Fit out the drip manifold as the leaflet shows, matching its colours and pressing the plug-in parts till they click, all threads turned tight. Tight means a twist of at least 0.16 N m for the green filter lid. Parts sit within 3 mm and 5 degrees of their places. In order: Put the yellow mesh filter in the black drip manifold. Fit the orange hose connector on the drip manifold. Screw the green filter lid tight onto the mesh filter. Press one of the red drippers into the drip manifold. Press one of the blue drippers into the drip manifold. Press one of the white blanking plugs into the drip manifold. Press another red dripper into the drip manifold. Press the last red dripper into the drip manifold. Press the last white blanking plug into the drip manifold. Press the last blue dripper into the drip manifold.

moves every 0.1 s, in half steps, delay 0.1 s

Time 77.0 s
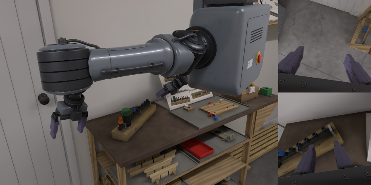C520 R533637609434568532568534565042e638541588 L425605441467594508574521564094e459524365

R612514571466524483500
R613512567468526484500
R616514559470526482500
R619514556471528481500
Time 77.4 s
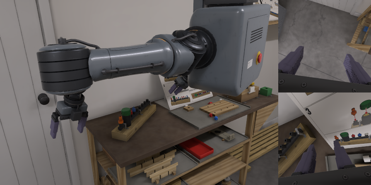C520 R559640623449583525583538541042e649536583 L425605441467594508574521564094e459524365

R620512553473528480500
R625514547473528480500
R625512543475530479500
R629512535477532479500
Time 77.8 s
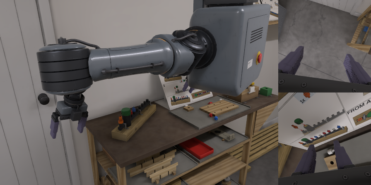C520 R583643633464592517593533518042e654535580 L425605441467594508574521564094e459524365

R629512531479532478500
R633514523481532477500
R633516518483532477500
R632518510483532477500
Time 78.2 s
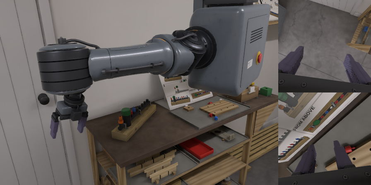C520 R612645638483598509598518490042e655534580 L425605441467594508574521564094e459524365

R627522503485528478500
R613530498491522482500
R590538496493514488500
R552538495
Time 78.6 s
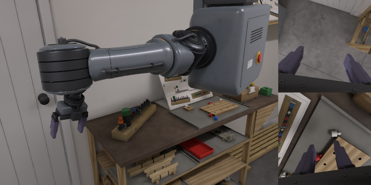C520 R638651639498600501595502470042e653536581 L425605441467594508574521564094e459524365

R518532497
R504520499
hold
hold
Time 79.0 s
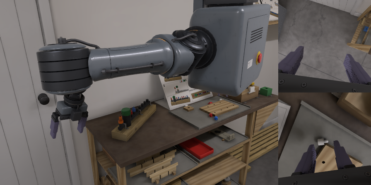C520 R642657638499600500595501469042e652538582 L425605441467594508574521564094e459524365

hold
R498510501502504499500
R496520501501508497500
R496532501499508498500
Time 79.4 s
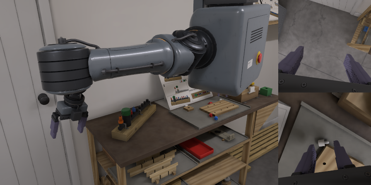C520 R642659639500600500594500466042e651539582 L425605441467594508574521564094e459524365

R496540501500508500500
R500536500
R502526499
R500512500
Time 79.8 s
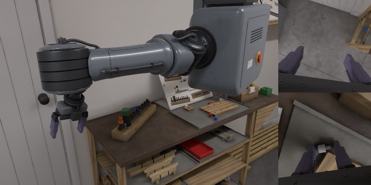C520 R642666639500600500593500463042e646543584 L425605441467594508574521564094e459524365

R500504500
hold
R500500500500500500477
hold
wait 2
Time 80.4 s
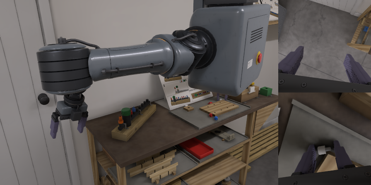C520 R642667639500600500593500463039e646544584 L425605441467594508574521564094e459524365

hold
hold
R500500500
hold
R500500500500500500490
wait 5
R500492500
R500484504500498500500
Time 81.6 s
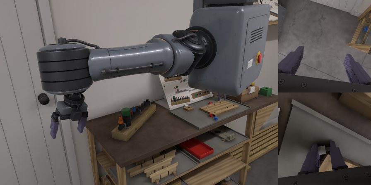C520 R642667639500600500593500463027e646543584 L425605441467594508574521564094e459524365

R501480521500490500500
R504480539500480500500
R504480561500466500500
R498480569500456500500
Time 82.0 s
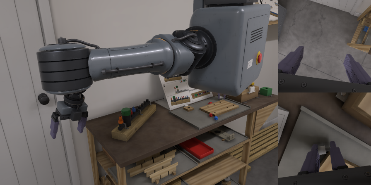C520 R643662647500600500597500478027e641545586 L425605441467594508574521564094e459524365

R478478534500454500500
R467480487501458497500
R475492467501468497500
R482506468500478500500
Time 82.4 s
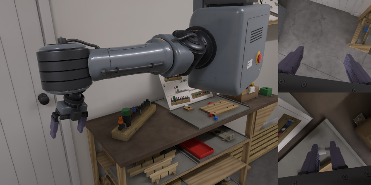C520 R638658649501600501600499506027e641542587 L425605441467594508574521564094e459524365

R490518480499488503500
R497524493
R500526500
R500524500
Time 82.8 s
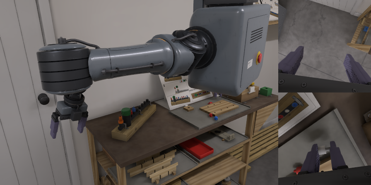C520 R636663646500600500599500514027e640544587 L425605441467594508574521564094e459524365

R502522499
R500518500
R500510500
hold
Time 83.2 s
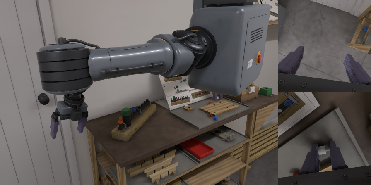C520 R636666645500600500599500514027e638547587 L425605441467594508574521564094e459524365

hold
R500500500500498500516
hold
hold
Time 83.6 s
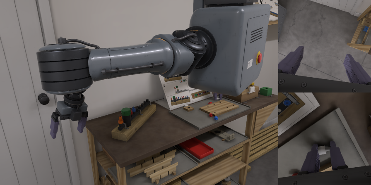C520 R636666645500600500599500514027e638546587 L425605441467594508574521564094e459524365

hold
hold
hold
hold
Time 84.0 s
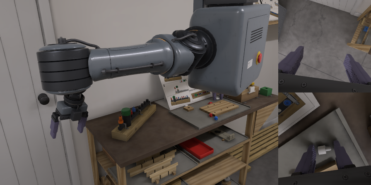C520 R636666645500600500599500514043e638546587 L425605441467594508574521564094e459524365

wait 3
R501488502
R500476500500498500489
R500472500501488497500
R500474500500472496500
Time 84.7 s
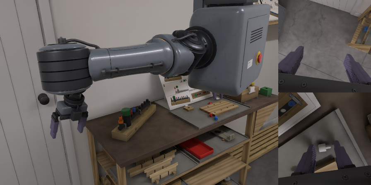C520 R636662645501600501598499521043e641544587 L425605441467594508574521564094e459524365

R500476500499448492500
R498478501498424488500
R496480500495408487500
R493480498492400486500
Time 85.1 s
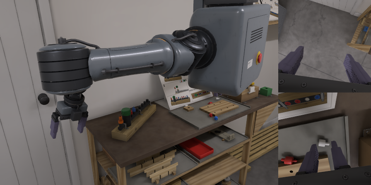C520 R636657645509600502568492573032e641540587 L425605441467594508574521564094e459524365

R493478498490400485500
R491480499488402485500
R489486498488408485500
R490494497489422487500
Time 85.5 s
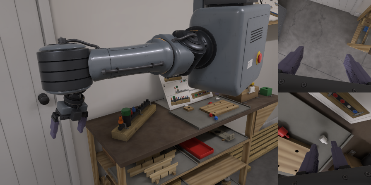C520 R633653645519598503503496600032e640538588 L425605441467594508574521564094e459524365

R493508498491450493500
R498516501494478496500
R500514500497492497500
hold
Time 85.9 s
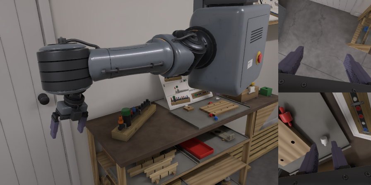C520 R633656645521598503486500599032e636539590 L425605441467594508574521564094e459524365

hold
hold
R500510500501500502500
R502522499
R501534497
